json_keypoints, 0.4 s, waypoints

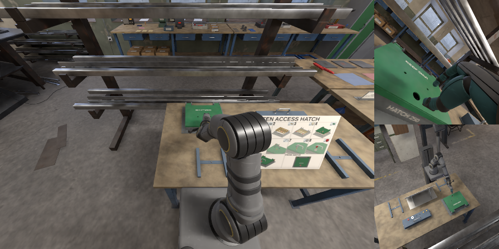R 550 44 104, 49 -13 -86, 83 -22 50, 17, tips 13 18 105, 13 60 106, 5 36 63. Base. Head 0 49. Camera 18 159 678, 66 0 -75, 0 -100 0
{"arm": {"points": [491.8, 59.0, 207.5, 534.7, 47.7, 94.4, 566.0, 39.4, 113.3], "thumb": [12.9, 18.4, 104.7], "index": [12.8, 60.4, 105.6], "middle": [5.3, 36.4, 62.9]}, "base": [0.0, 0.0, 0.000], "head": [0.000, 0.851]}

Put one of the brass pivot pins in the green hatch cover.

{"arm": {"points": [485.5, 17.1, 336.5, 541.7, 4.8, 229.6, 567.1, -10.3, 250.9], "thumb": [12.9, 19.2, 104.7], "index": [13.0, 60.0, 105.5], "middle": [5.2, 37.2, 62.4]}, "base": [0.0, 0.1, 0.000], "head": [-0.002, 0.850]}
